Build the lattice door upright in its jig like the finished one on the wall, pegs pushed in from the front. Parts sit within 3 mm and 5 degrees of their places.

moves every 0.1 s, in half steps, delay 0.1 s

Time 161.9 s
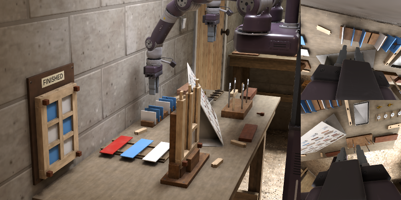C516 R576584824500600500536500593034e599463806 L505639776500600499538500593027e541531745

L502542499
L501522498
L501506498
hold
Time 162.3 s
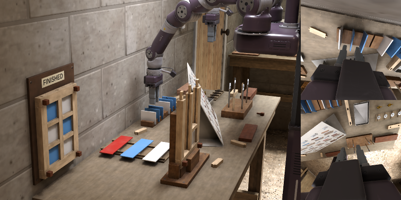C516 R576584824500600500536500593034e599463806 L506649777500600500538500592027e541541745

hold
hold
hold
L502516501
L503532503
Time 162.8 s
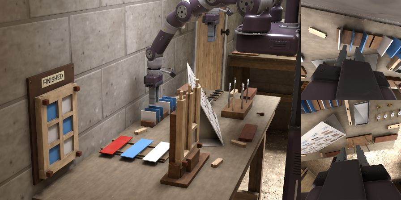C516 R576584824500600500536500593034e599463806 L505649777500600501538500592027e541541745

L504534501
L502528499
L501526498
L501522498
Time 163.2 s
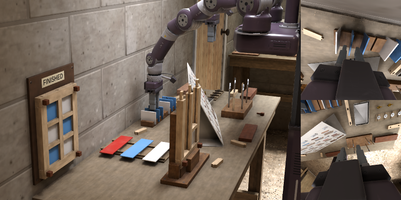C516 R576584824500600500536500593034e599463806 L506657777500600500538500592027e542549744

L501514498
hold
hold
L501498498500500500473
hold
